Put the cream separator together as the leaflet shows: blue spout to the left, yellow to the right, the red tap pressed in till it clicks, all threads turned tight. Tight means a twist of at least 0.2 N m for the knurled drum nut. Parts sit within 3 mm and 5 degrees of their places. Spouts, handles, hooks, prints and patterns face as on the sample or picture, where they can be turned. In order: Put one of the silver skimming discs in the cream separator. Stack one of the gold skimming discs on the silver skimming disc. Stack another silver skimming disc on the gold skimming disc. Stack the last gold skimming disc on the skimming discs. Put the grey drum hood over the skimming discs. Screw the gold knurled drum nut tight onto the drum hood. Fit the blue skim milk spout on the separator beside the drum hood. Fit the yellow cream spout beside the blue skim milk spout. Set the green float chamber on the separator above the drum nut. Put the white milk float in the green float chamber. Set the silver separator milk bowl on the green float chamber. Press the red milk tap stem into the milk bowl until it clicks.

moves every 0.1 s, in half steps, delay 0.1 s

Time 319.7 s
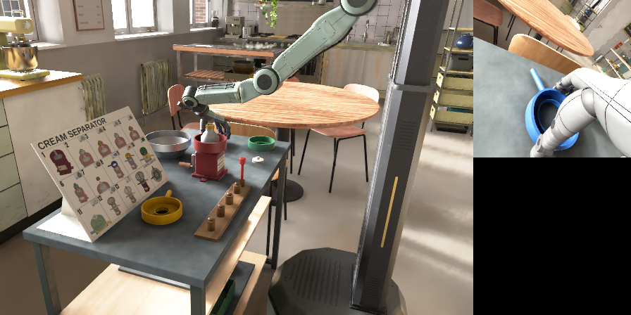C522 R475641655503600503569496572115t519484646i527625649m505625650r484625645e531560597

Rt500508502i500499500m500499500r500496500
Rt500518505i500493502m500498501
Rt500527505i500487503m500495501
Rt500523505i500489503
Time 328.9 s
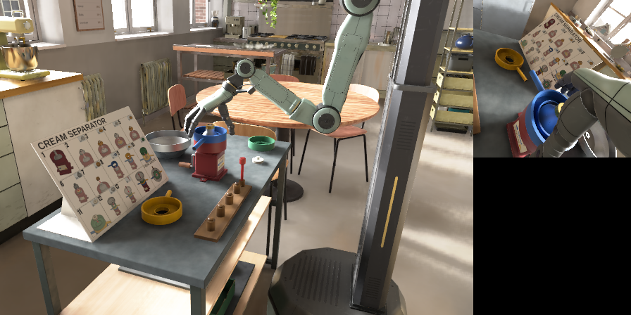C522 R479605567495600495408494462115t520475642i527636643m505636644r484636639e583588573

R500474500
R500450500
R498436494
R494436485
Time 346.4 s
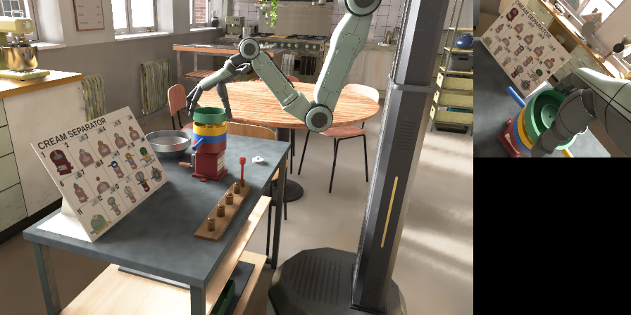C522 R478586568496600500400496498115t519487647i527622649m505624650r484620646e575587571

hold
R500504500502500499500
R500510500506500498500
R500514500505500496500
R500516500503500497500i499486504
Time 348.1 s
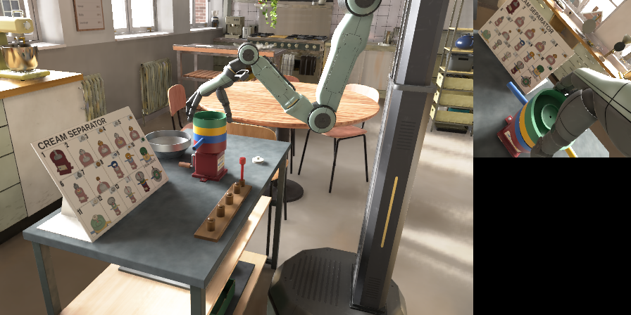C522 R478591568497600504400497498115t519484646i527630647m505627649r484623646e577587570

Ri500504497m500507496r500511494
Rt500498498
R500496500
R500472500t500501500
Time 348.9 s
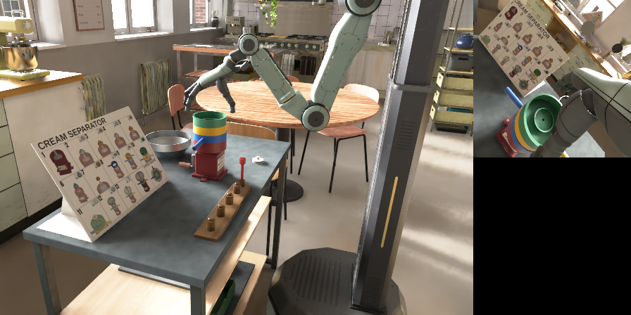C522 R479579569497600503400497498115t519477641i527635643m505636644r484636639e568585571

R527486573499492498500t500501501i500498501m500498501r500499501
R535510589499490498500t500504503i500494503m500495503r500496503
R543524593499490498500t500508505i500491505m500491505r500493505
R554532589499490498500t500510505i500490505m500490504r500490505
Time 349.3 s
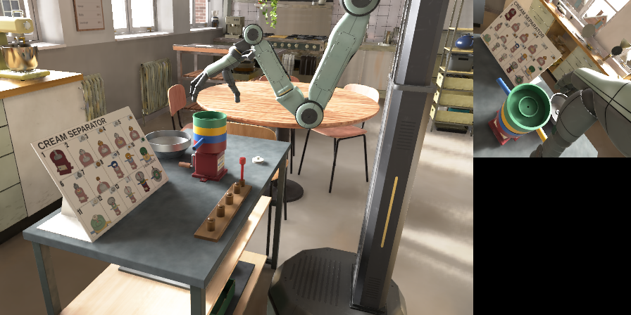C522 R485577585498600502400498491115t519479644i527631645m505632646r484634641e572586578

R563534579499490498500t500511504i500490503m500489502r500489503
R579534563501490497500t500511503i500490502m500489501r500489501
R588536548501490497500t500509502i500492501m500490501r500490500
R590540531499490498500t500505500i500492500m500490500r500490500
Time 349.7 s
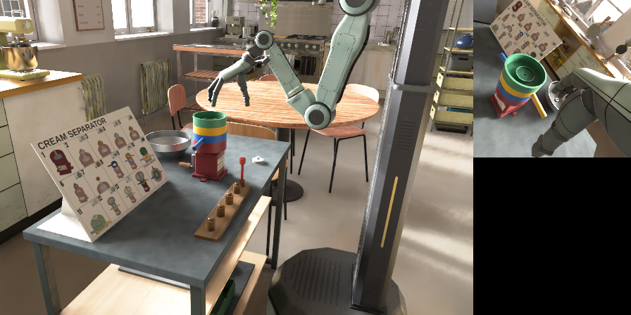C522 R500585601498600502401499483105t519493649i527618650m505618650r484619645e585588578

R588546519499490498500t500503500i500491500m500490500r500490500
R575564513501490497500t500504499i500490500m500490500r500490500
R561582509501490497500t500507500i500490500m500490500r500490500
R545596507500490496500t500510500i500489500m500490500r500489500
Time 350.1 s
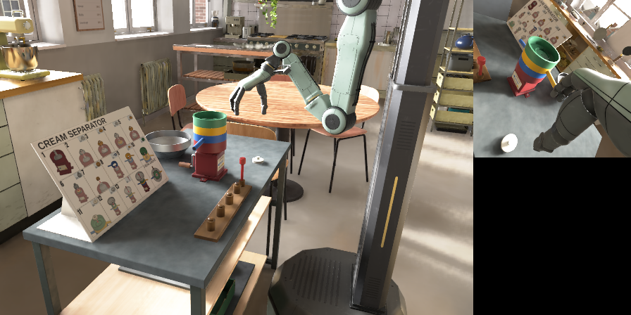C522 R518597605498600501403498475086t519500649i527606650m505605650r484606645e600589567

R532604505499490496500t500510500i500489500m500489500r500489500
R520606503499490498500t500511500i500490500m500489500r500489500
R511602502502490499500t500510500m500495500r500494500
R506582500502492499500t500511500i500495500m500495500r500495500
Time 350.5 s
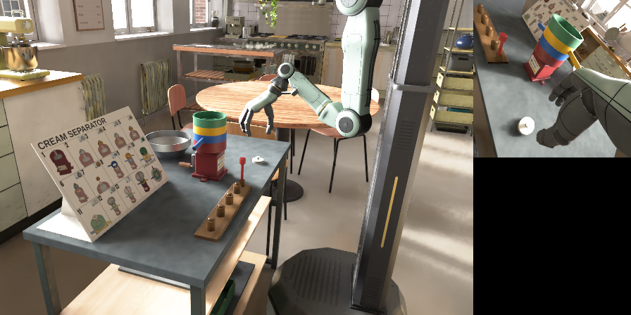C522 R525620606500600500405499467059t519513649i527592650m505591650r484592645e607588560

R502556499500494500500t500510500i500495500r500496500
R500528500t500501500i500497500m500498500
Rt501509499i500492499m500496499
Rt500502500i500499500m500499500
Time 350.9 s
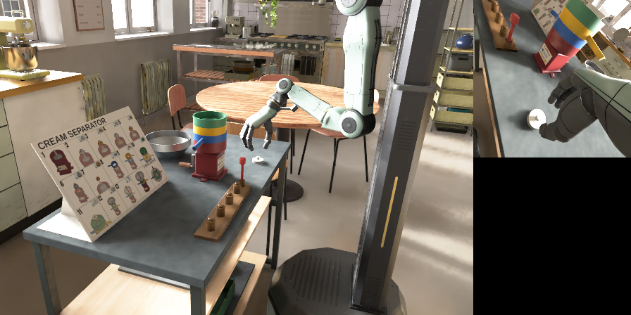C522 R525630606500600500407500464047t519521649i527587650m505587650r484587645e608588559

Rt500504500i500499500m500499500
R500502500t499500500i501500500m500499500r500499500
R500512500t500504500i500496500m500496500r500495500
R502522499t500505500i500496500m500496500r500492500
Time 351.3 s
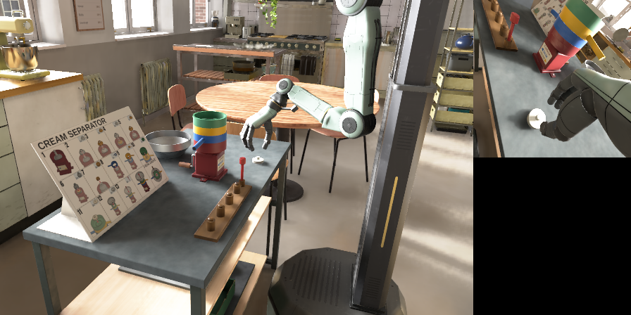C522 R525631606500600500407500464040t519526649i527584650m505586650r484587645e608588559

R503526497t500505500i500496500m500496500r500496500
R501526497t500504500i500496500m500496500r500496500
R500524500t500504500m500496500r500497500
R500522500t500501500i500501500m500500501
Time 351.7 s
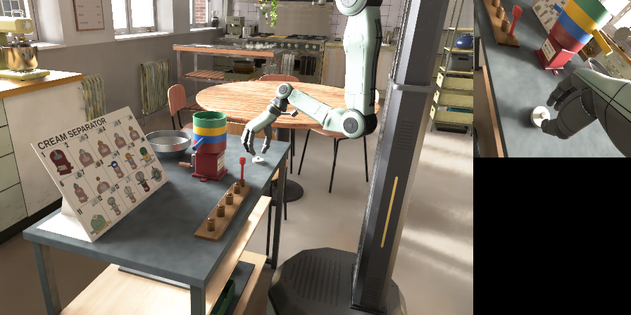C522 R526637606500600500407500464028t519532649i527578650m505579650r484580645e608588558

R500516500t500504499i500498500m500499500
R500510500t500501500i500499500
Rt500504500i500496500m500495500r500496500
Ri500496500m500495500
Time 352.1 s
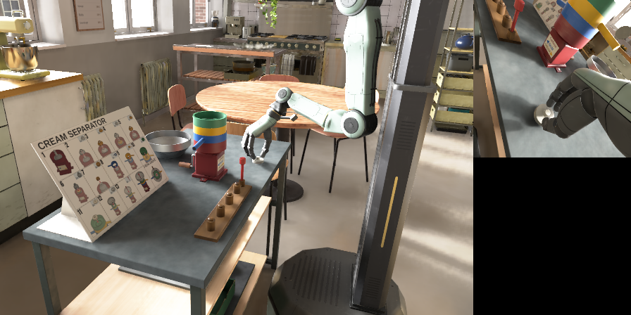C522 R526640606500600500407500464024t520535648i527577650m505578650r484578645e609588557

Rt500504500i500495500m500495500r500496500
R500500500t500504500i500495500m500495500r500496500
Rt500504500i500495500m500495500r500496500
Rt500504500i500495500m500495500r500496500
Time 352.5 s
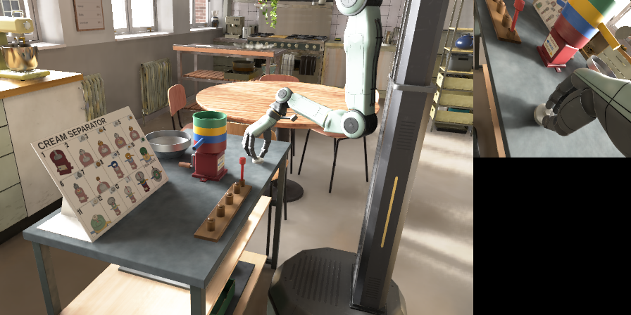C522 R525640606500600500407500464012t520540649i527571650m505571650r484572645e609588557

Rt500499500i500499500m500495500r500496500
Rm500495500r500495500
Rm500495500r500495500
Rt500505499i500496499m500500499r500495500
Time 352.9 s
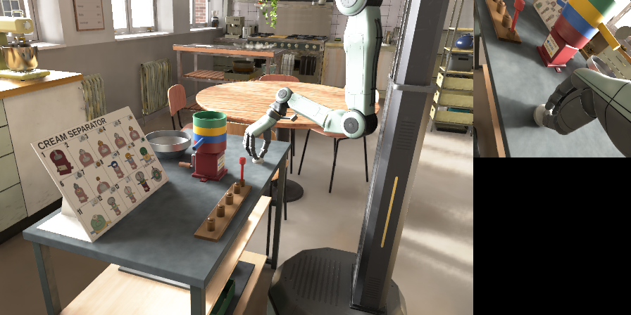C522 R525640606500600500407500464009t520539649i527570650m505564650r484566645e609588557

Rt500507499i500495499
Rr500498500
R500496500
R500472500
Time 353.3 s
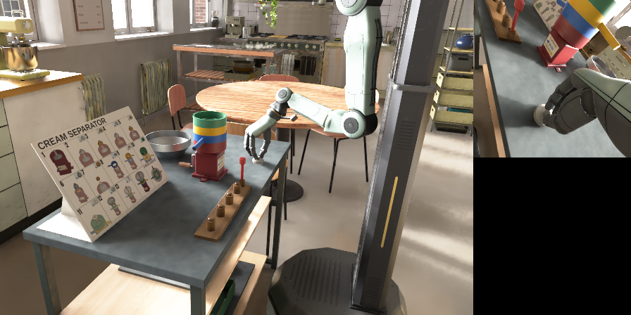C522 R526639606500600500407500464006t519541649i527569650m505565649r484562645e609588557

R498444501500502500500i500495498
R496416500500504500500t502505499
R490400497499504498500
R484394497499504498500
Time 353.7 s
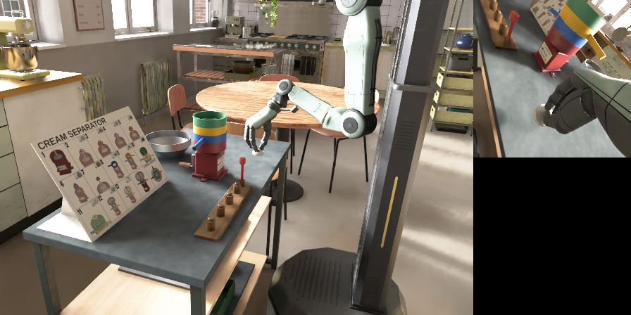C522 R525625606499600500406500466006t519541649i528568650m505565649r484562645e607588560

R476394498500504500500
R465398498498504501500
R451402495497504499500
R434414495499506498500
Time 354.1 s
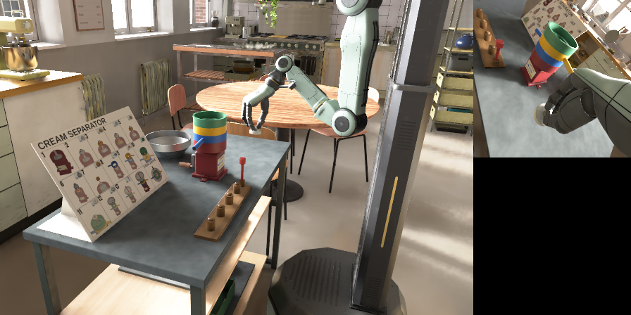C522 R519602605499600500405500469006t519541649i528568650m505565649r484562645e597589571

R420426491500506500500
R413436483499504503500
R413442472499504503500
R421444459500504506500
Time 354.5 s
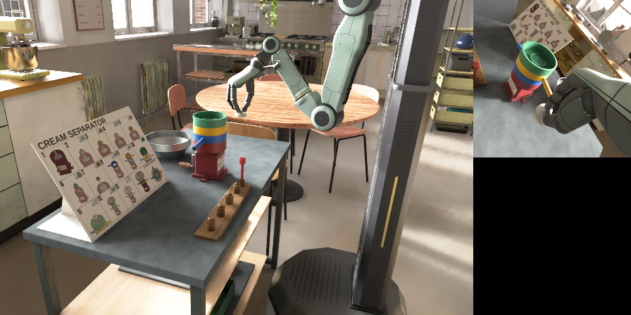C522 R501586603500600501404500473006t519541649i528568650m505565649r484562645e579587582

R431444445502506510500
R442444430500506511500
R451446420499504509500
R458460415500504504500
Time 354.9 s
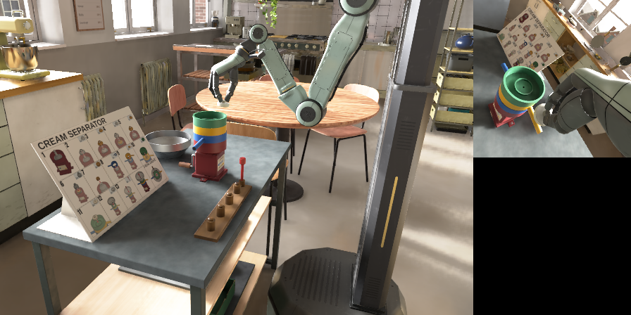C522 R486574589495600501403495477006t519541649i528568650m505565649r484562645e567584581

R463478418499504503500
R472508436496504501500
R481536456497502499500t503505498i499496499
R490542478498502494500
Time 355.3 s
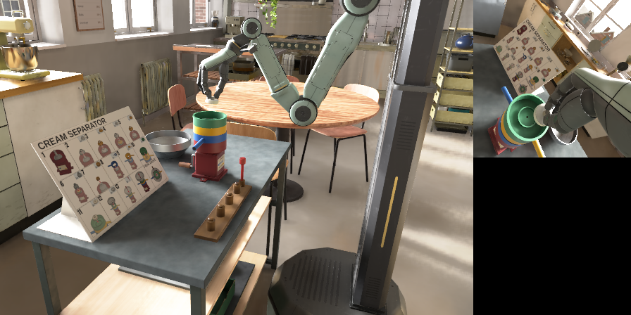C522 R479572573494600501402494480006t519541649i528568650m505565649r484562645e565584575

R495534491498502488500
R497520499
hold
hold
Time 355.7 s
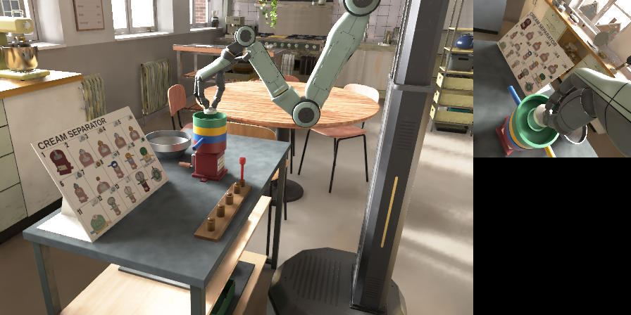C522 R478578571500600500402500481006t520542648i527569650m505565649r484562645e565584574

hold
hold
R499508503499500503500
R500516504496500508500
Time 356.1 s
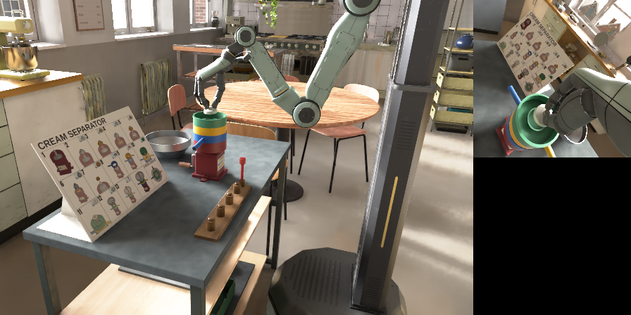C522 R478578571499600500402499481006t520542648i527569651m505565649r484562645e566584575

R501524504496500508500
R503530501496500506500
R500530500
R500524500501500502500
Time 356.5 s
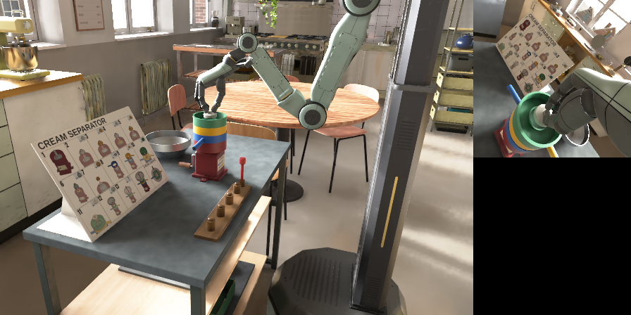C522 R478584572495600497402494481006t520542648i527569651m505565649r484562645e573586574

R500516500
R500510500t500503500i500496499
Rt500501500i500499500
R500502500t500500499i500501500
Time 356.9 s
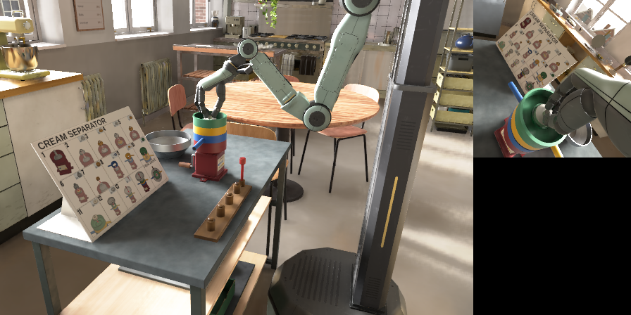C522 R478587572494600497402494481007t520541648i527569651m505565649r484562645e575587574

Rt500499500m500501500r500501500
Ri500501500m500502500r500502500
Rt500499500i500501500m500502500r500502500
Rt501497500i500503500m500504500r500504500
Rt500493500i500507500m500508501r500508500
Ri500506499m500508500r500510500
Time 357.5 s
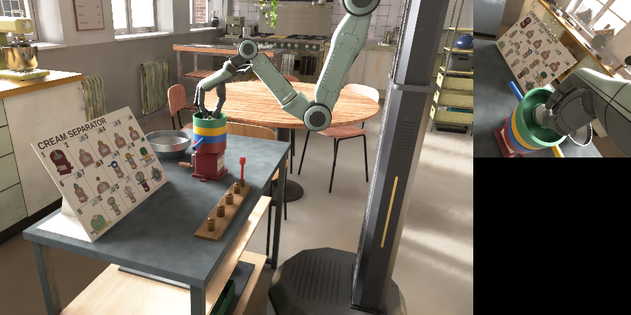C522 R478587572494600497402494481013t520539648i527573651m505569649r484566645e575587574

R500492500t499494500i500503499m500506500r500510500
R500480500
R500472500t500500501
R500472500t500502500
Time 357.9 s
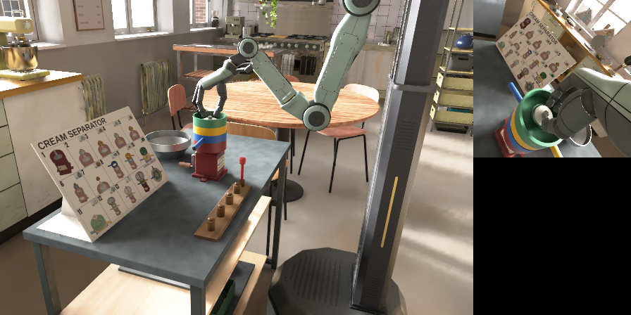C522 R478585572494600497402494481026t519532648i527577650m505577649r484577645e573586574

R500480500t500503500
hold
R500498500t500502500
Rt500501500
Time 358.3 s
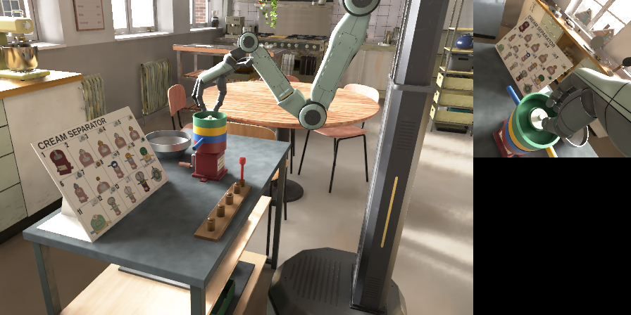C522 R478581572494600497402494481022t520535649i527577650m505577649r484577645e571586574

hold
Rt500499501i500502501m500501501
Rt499489502i501514503m500508502r500495497
Rt499472502i502531503m501524503r501479482
Rt500460500i503536500m502535502r502470459
Rt501464497i502531496m503536499r503478449
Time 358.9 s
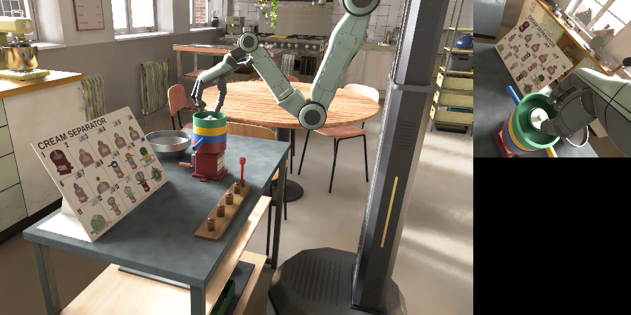C522 R478581572494600497402494481063t519515651i529602653m506594653r485560632e571586574

Rm502525497r501495462
Rr501501482
Rr500500493
Rr500501494
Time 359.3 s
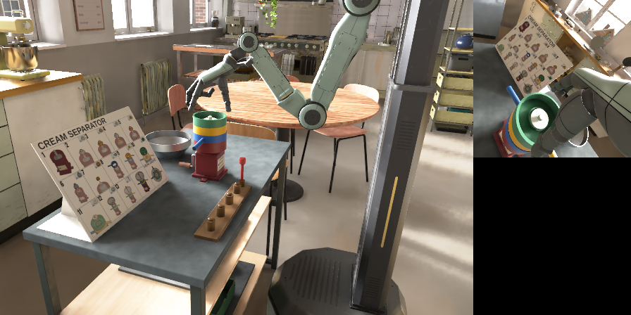C522 R478581572494600497402494481115t520487648i530625649m508625650r487547585e571586574

hold
Rr500501498
hold
R499492503t500507501i500495501m500497500
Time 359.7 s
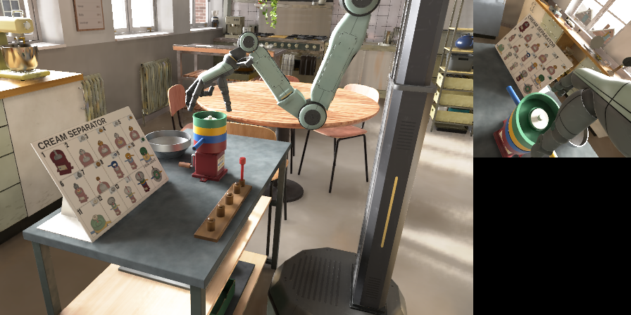C522 R478581572494600497402494481115t520487647i530625649m508626650r487548580e571586574

R492474507t500511501i500492501m500494500
R481464518t500512501i500490500m500491500
R464476535499500498500t499511500i500490500m500490500
R447496554501500497500t499510500i501490500m500489500
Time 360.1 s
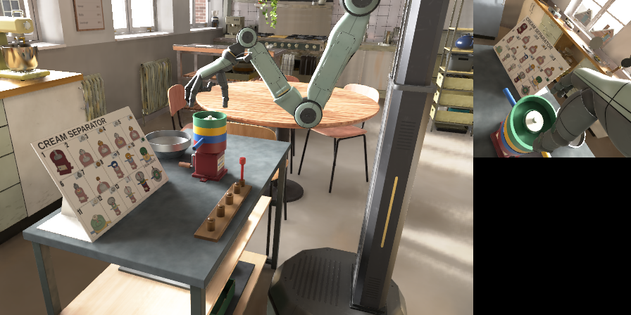C522 R475576575494600497402494481097t520499649i530614650m508618650r487548580e563583577

R434518565t500510500i501490500m500489500
R431534568502500499500t500511500i500490500m500490500
R431544568t500511500i500490500m500490500
R433550567502502499500t500510500i500490500m500490500
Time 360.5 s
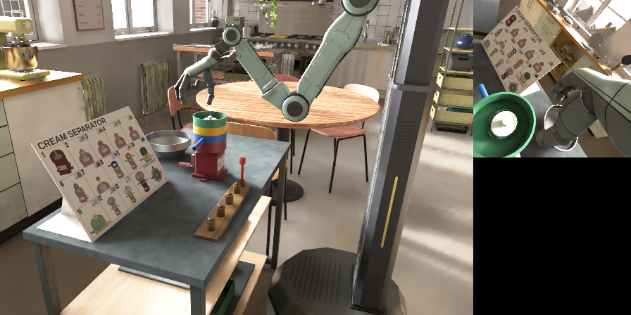C522 R461581589496600498402496481070t519513649i531601650m508604650r487548580e554579583

R434554565t500502500i500496500m500489500
R436556564502500499500t500501500i500495500m500495500
R436560564t500502500i500496500m500495500
R437564561503500501500t500503500
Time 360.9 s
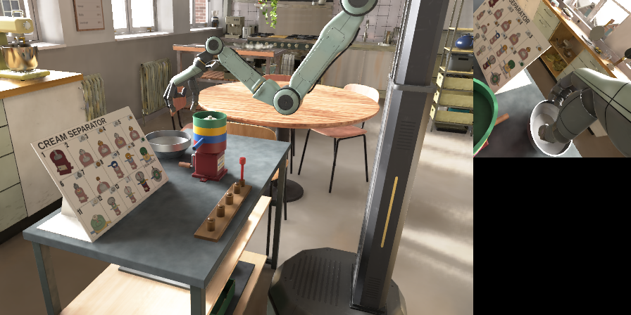C522 R446593603499600498402498481055t519518649i531592650m508593650r487548580e547574589

R440570558t500501500m500499500
R447574552503500501500t500505499i500497499m500497499r500500497
R455580544502500499500t500502500i500500499m500499500r499500500
R464578537i500501500r500500501
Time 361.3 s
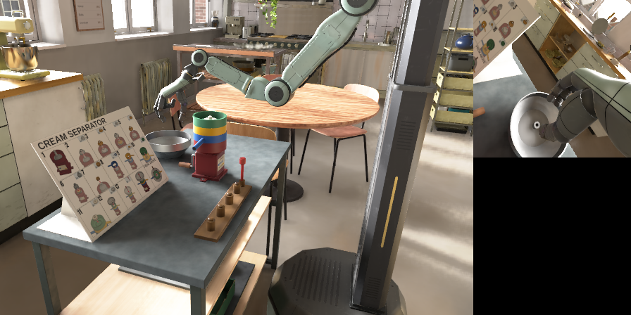C522 R434608615500600499402500480047t519523648i531589650m508590649r487548578e539567595

R480566520503502501500
R492546507
R498522501
hold
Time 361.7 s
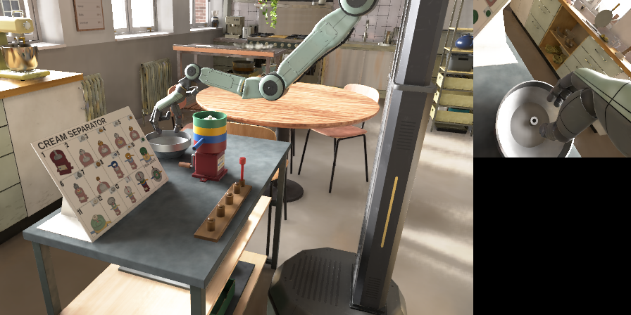C522 R430621620501600499402501481049t519522649i531590650m508590650r487548580e537565596

hold
R501512497t500501500i500499500m500499500
R500526496t500505500i500495500m500495500
R502544495i500492500m500495500
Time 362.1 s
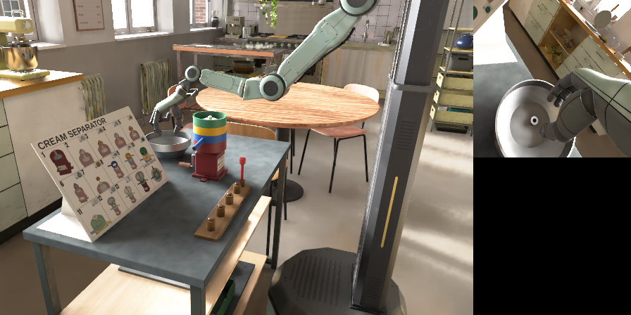C522 R430623619500600500402500481047t519523649i531590650m508589650r487548580e538566596

R501554497t500505500i500495500m500495500
R501560497t500504500i500495500m500495500
R500556500t500504500m500496500
R500542500t500502500i500499500m500499500
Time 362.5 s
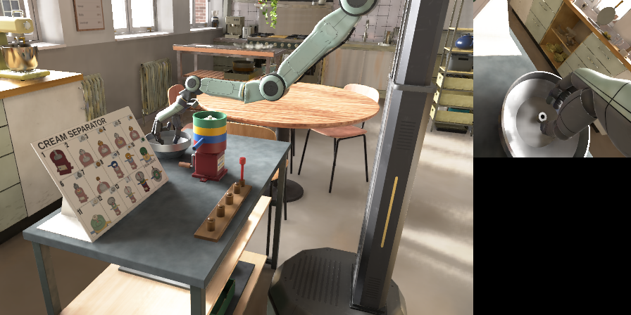C522 R430634619501600500402500481034t520529649i531582650m508582650r487548580e537565596

R500526500t500507498i499496499m500497499r500500498
R500514500t500501500i500499500m500499500r500500499
R500510500t500504499i500498499m500498499r500500499
Rt500498501i500500501m500500501r500500501
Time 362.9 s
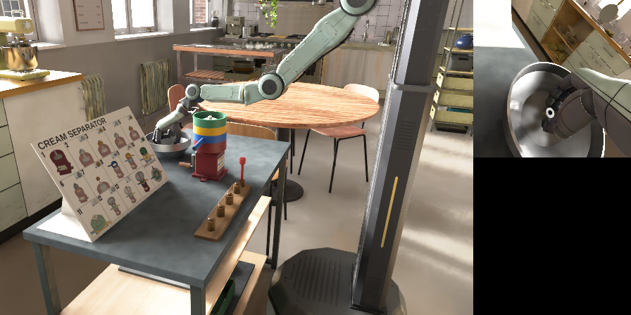C522 R430640619500600500402500481027t520533648i531579650m508580650r487548579e536564597

Rt500502500i500497500m500496500
Rt500503500i500496500
Rt500504500i500495500m500495500
Rt500503500i500496500m500496500
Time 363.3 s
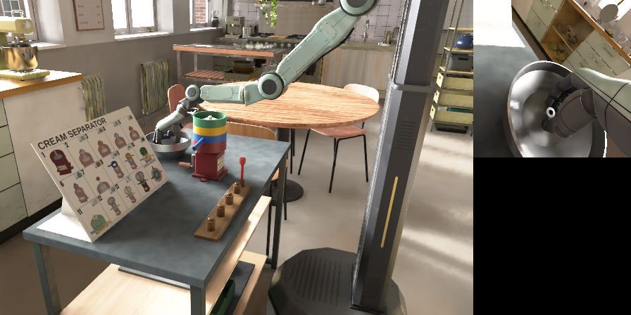C522 R430640619500600500402500481023t520535648i531577650m508577650r487548579e536564597

Rt500503500i500496500m500495500
Rt500503500i500495500m500495500
Rt500503500i500495500m501500500
Rt500501500i500499500m500499499
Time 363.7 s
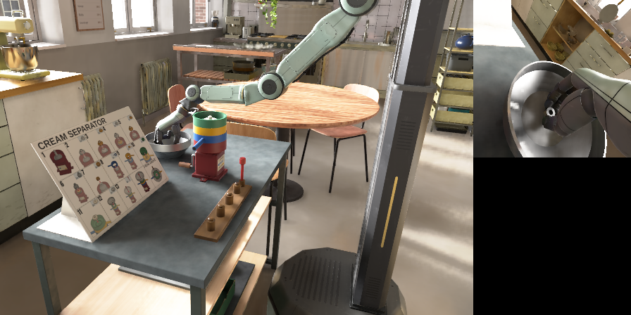C522 R430640619500600500402500481014t520538648i531572650m508572650r487548580e536564597

Rt500506498i499498499m500496498r500500499
Rt501510497i499496498m499493498r500500496
Rm500494498
Rt501509498i499495499m500494498r500500496
Ri499495499r500500497
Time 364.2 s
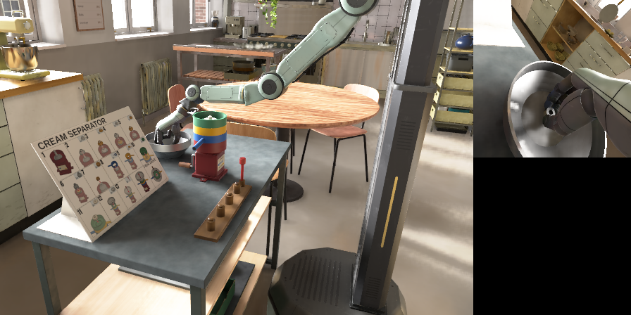C522 R430640619500600500402500481012t520540648i531570650m508571650r487548576e536564597

Rr500500497
Rr500501497
hold
R500490500r500501497e500488500
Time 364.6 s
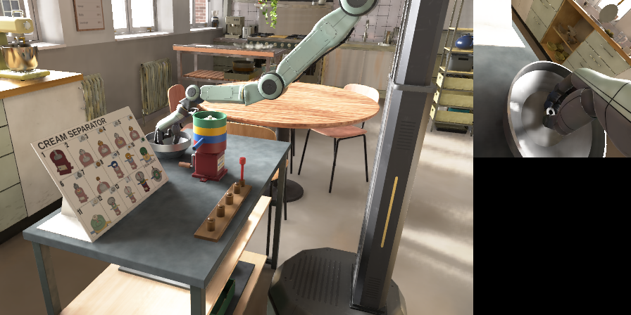C522 R430640619500600500402500481012t520540648i531570650m508571650r487549572e536564597

R500474500e500472500
R498456501t501511497i499495498r500501497e500462500
R500444500t500512496m499494497e502462499
R502446499t501514496i499494498m499493497r500502499e504462499
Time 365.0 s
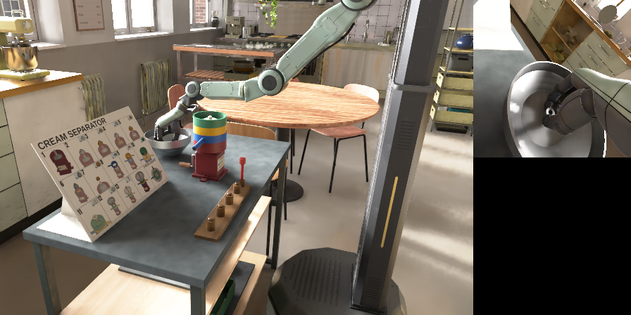C522 R430634619500600500402500481012t520540648i531570650m508571650r487550568e536558596

R500454500m500492497e500460500
R500460500i499493498e498460501
R498462501e498458501
R500470500e496456501
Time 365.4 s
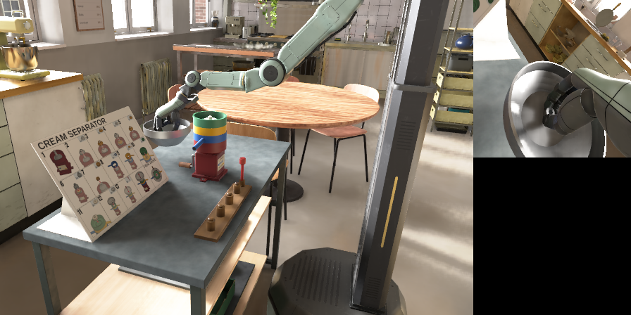C522 R430624619500600500402500481011t520540648i531570650m508571650r487552568e536549596

Re496472501
hold
hold
hold
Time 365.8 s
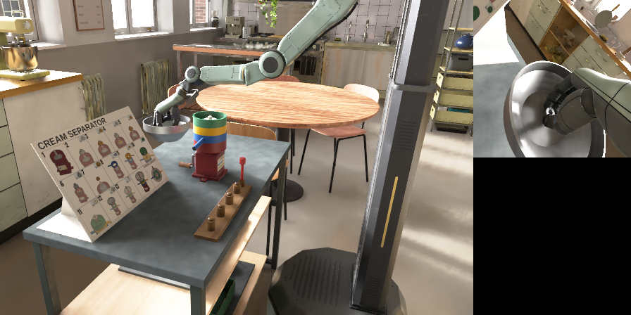C522 R430622619500600500402500481011t520540648i531570650m508571650r487552568e536545597

hold
R502472499
R504444499
R506420493
